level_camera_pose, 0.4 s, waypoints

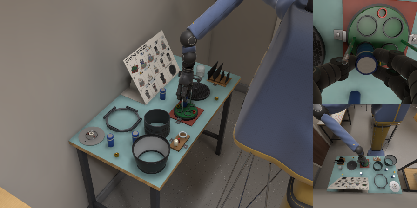R 165 1212 1494, -2 100 -1, -52 -2 -85, 23, tips 0 -23 175, 15 22 177, -15 22 178. Base. Camera 2070, 0 65 76, 100 0 0
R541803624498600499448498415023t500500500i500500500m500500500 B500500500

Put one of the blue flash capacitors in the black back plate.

R541803623498600499448498415016t500499500i500501500m500501500
